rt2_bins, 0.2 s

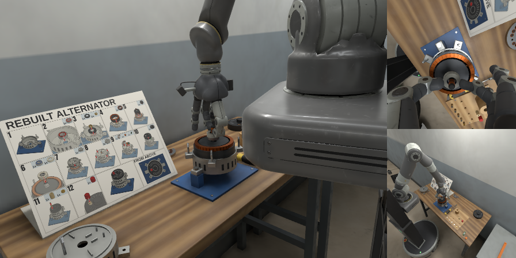R 384 -219 143, 0 0 -100, 71 -71 0, 30, tips 0 -28 158, 30 95 176, 0 26 159, -30 95 176. Base. Camera 21 530 433, 47 -82 -31, -88 -48 -7

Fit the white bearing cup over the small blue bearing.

0 128 128 126 128 128 128 229 128 128 128 128 128 128 128 128 128 128 128 128 128 128 128
